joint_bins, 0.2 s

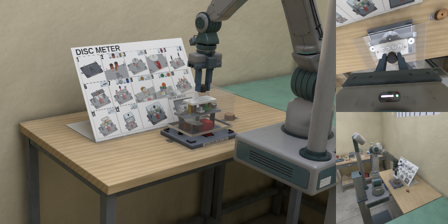R joints -83 19 -67 127 25 48 7, 395 154 179, 0 1 -100, -12 -99 -1, 29. Torso joints 557. Base. Camera -815 1323 631, 73 -61 -31, -63 -78 5

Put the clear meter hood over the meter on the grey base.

131 130 131 129 131 126 125 49 128 128 128 128
